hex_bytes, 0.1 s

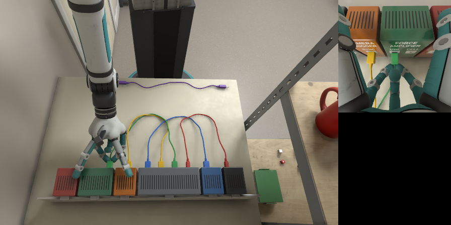R -147 696 165, 2 73 -68, -59 56 58, 89, tips 0 -125 123, 112 -36 129, 3 12 147, 13 -17 93, -12 1 147. Base. Camera 756, 5 90 43, 100 -6 0

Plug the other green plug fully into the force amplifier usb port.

7FA8028088008008008868008008008008008008008008008008008008168087F5800800800
